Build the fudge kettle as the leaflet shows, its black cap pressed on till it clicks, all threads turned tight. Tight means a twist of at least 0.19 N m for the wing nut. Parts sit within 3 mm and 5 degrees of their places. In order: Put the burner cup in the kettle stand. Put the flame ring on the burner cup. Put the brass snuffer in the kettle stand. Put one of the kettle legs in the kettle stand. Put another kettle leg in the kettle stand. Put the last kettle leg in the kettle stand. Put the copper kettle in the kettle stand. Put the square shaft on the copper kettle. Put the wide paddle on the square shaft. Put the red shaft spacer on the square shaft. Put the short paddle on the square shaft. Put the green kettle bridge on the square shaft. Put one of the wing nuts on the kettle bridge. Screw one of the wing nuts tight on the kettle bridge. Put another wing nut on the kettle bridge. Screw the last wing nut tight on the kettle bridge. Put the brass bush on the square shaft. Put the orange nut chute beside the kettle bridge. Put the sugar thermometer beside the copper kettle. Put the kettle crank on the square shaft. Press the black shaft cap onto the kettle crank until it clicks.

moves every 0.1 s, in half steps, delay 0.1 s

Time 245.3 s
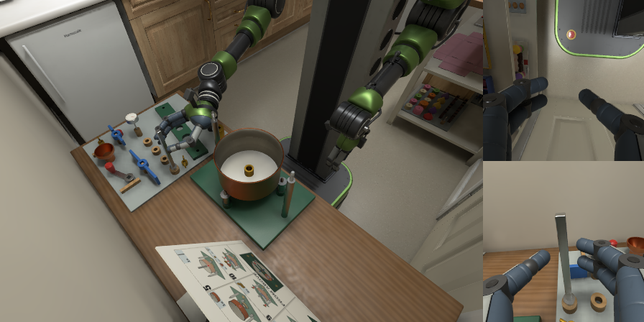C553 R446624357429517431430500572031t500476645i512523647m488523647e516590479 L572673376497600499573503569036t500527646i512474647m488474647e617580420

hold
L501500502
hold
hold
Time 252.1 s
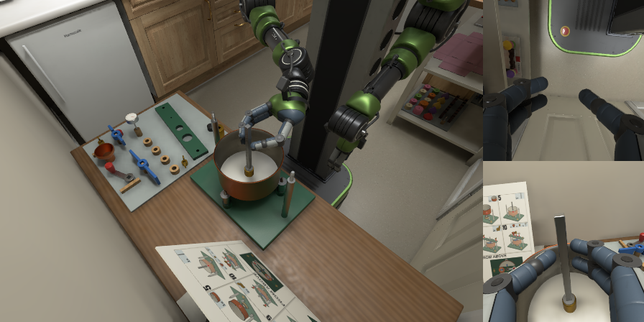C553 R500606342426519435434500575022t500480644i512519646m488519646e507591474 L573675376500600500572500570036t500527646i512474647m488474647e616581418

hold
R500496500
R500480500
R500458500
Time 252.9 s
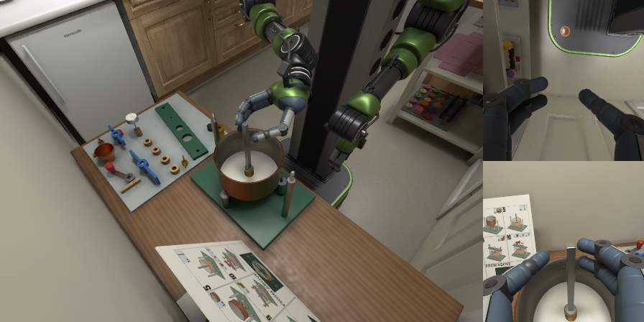C553 R500596342426519435434500575032t500475645i512524646m488524646e507591474 L573675376500600500572500570036t500527646i512474647m488474647e616581418

R477436504525492484500
R467460507536484480500
R460480508543472479500
R457492508544460481500
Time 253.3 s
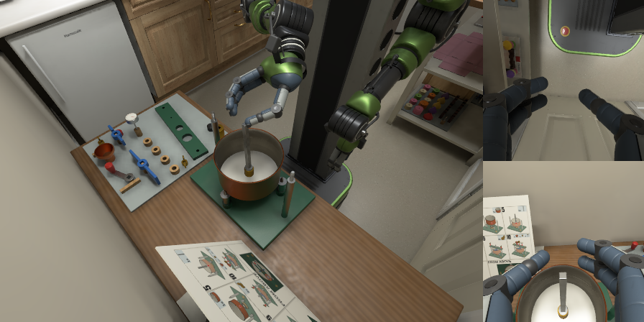C553 R495587342432536436430495571032t500475645i512524646m488524646e508591472 L573675376500600500572500570036t500527646i512474647m488474647e616581418

R455496506541446484500
R455498506535434486500
R455498509526424491500
R454500510517420496500
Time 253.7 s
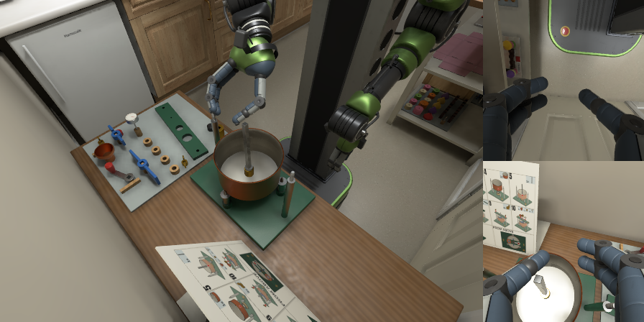C553 R488587343458558430411488544032t500475645i512524646m488524646e509591467 L573675376500600500572500570036t500527646i512474647m488474647e616581418

R452500514507420502500
R450500516500422506500
R450500519492428512500
R452502517487434519500
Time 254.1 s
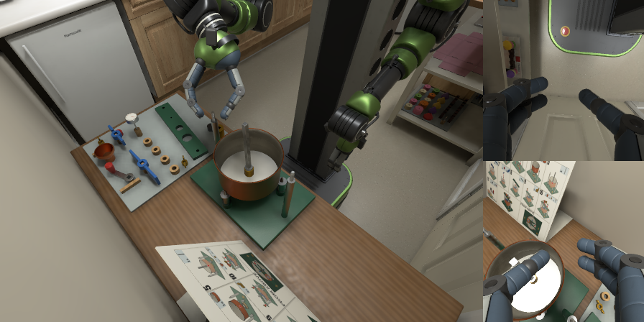C553 R480587345493561421401486498032t500475645i512524646m488524646e504590458 L573675376500600500572500570036t500527646i512474647m488474647e616581418

R452506514482444528500
R454510510478452539500
R454512508476460555500
R454514505474462569500
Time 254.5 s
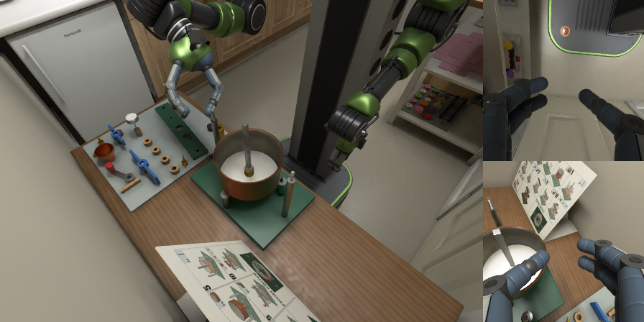C553 R472588347510552415411467469032t500475645i512524646m488524646e498589452 L573675376500600500572500570036t500527646i512474647m488474647e616581418

R454516505479460583500
R455518506485454594500
R454520508496446603500
R452522509506440610500
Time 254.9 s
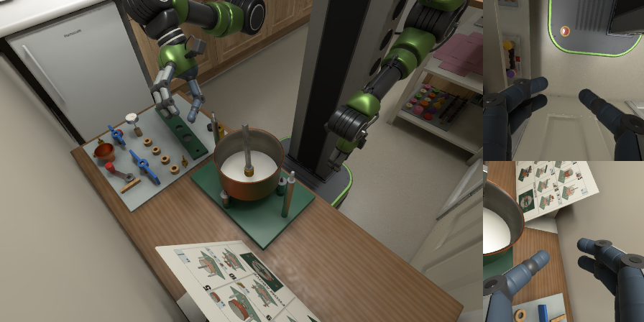C553 R464591348508546411447427457032t500475645i512524646m488524646e497589452 L573675376500600500572500570036t500527646i512474647m488474647e616581418

R452524509519434609500
R451528507532430606500
R451530507547430596500
R451532507558430584500
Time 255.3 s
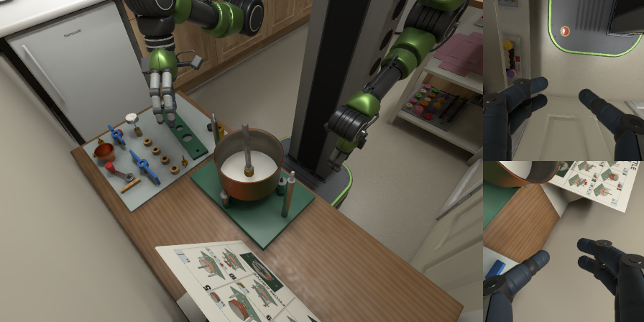C553 R455596349508561421519421441032t500475645i512524646m488524646e496588448 L573675376500600500572500570036t500527646i512474647m488474647e616581418

R454536510567436569500
R458540512571440556500
R462542514567444543500
R462544514562446534500
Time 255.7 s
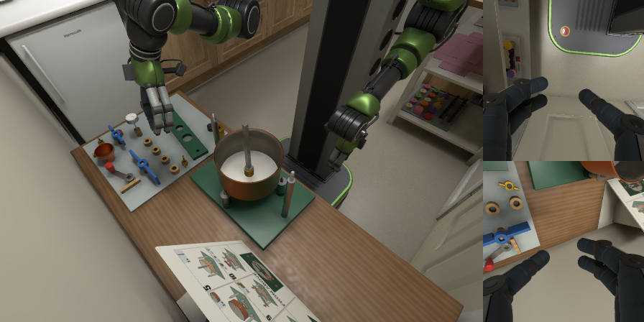C553 R447604351503588452567463436032t500475645i512524646m488524646e493585438 L573675376500600500572500570036t500527646i512474647m488474647e616581418

R459546514550444525500
R457548511540442519500
R454550508527440514500
R451550507516438510500
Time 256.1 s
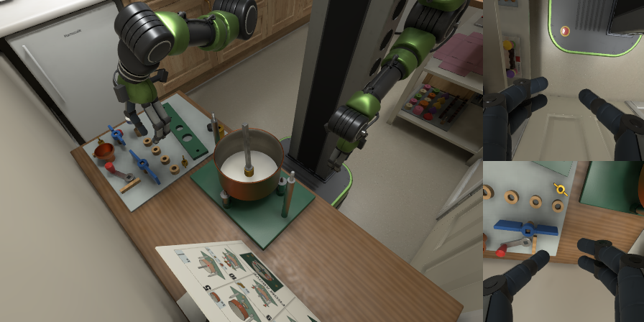C553 R440612354500598481589491456032t500475645i512524646m488524646e491582431 L573675376500600500572500570036t500527646i512474647m488474647e616581418

R451552507504436505500
R452552509496436501500
R454552510487436500500
R454550510480440498500
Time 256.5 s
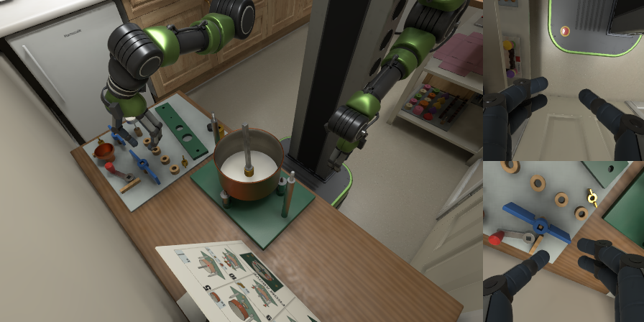C553 R431621355505599485600494492032t500475645i512524646m488524646e489582434 L573675376500600500572500570036t500527646i512474647m488474647e616581418

R458552512473444499500
R463554513470448499500
R473554512466454500500
R482550510464462501500
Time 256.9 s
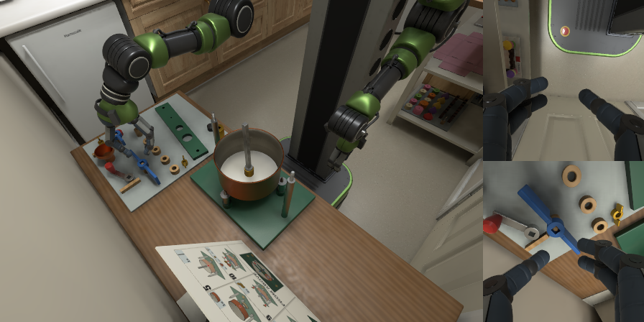C553 R424630356512596474596495527032t500475645i512524646m488524646e488585441 L573675376500600500572500570036t500527646i512474647m488474647e616581418

R491534508473476502500
hold
hold
L500500500
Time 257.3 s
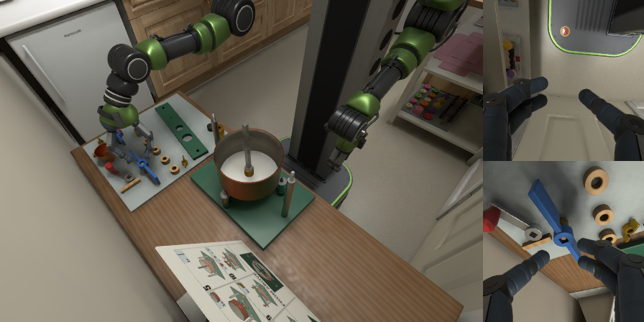C553 R423636357516592463592500540032t500475645i512524646m488524646e489587447 L573675377500600500572500570036t500527646i512474647m488474647e616581418

hold
hold
R500518503499498498500
R500536503499496498500
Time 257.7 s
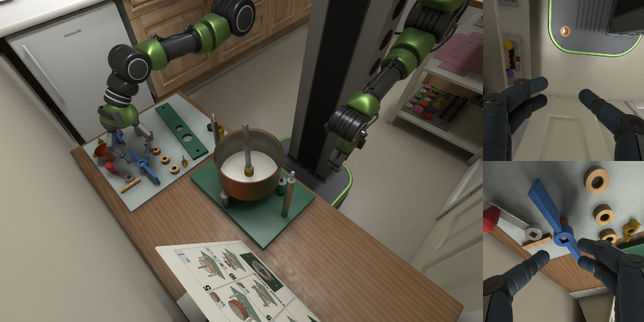C553 R423636357516591463592500540032t500475645i512524646m488524646e489587447 L573675376500600500572500570036t500527646i512474647m488474647e616581418

R500546503
R500538500
R500524500500498500500
R501512502
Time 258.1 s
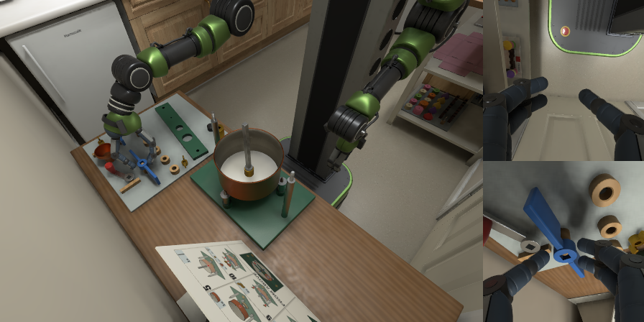C553 R422643357517591463591500542032t500475645i512524646m488524646e489586447 L573675376500600500572500570036t500527646i512474647m488474647e616581418

hold
hold
R501498502
hold
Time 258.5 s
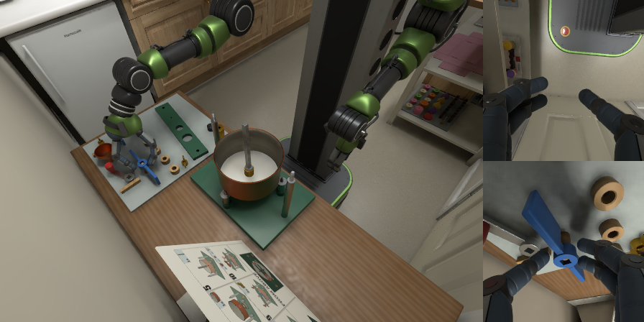C553 R422644357518591463591500542032t500475645i512524646m488524646e488586447 L573675376500600500572500570036t500527646i512474647m488474647e616581418

Rt500504500i500496500m500496500
hold
Rt500504500i500496500
Rt500504500i500496500m500496500
